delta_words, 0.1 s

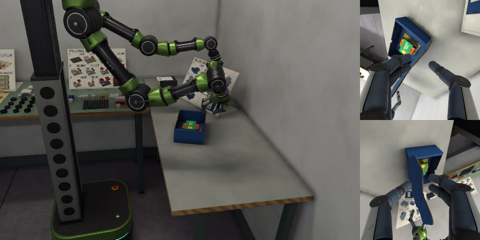R 163 586 1238, -29 81 51, -95 -31 -5, 33, tips 0 -26 146, 12 25 147, -12 25 146. L 194 582 1568, -23 90 -36, 88 35 31, 34, tips 0 26 145, 12 -25 147, -12 -25 147. Base. Camera 1613, 2 46 89, 100 -4 0

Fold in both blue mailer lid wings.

R left 11 down 27 away 19 tipright 1 close 6t500505500i500496500m500496500 L left 10 down 31 near 12 tipright 1 close 6t500496500i500506499m500505499 B500500500
